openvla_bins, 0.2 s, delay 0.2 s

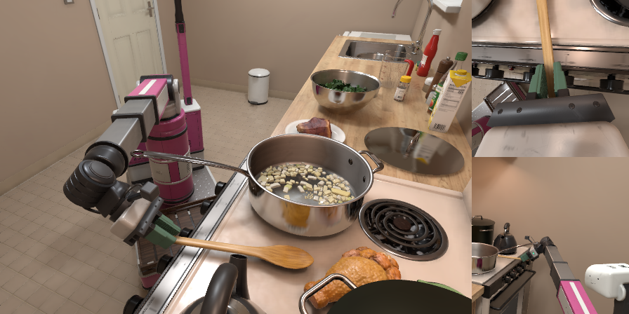R -137 162 580, 75 61 25, -18 55 -81, 15. Camera 491, 0 -83 -56

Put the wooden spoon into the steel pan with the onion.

129 111 114 129 126 130 0
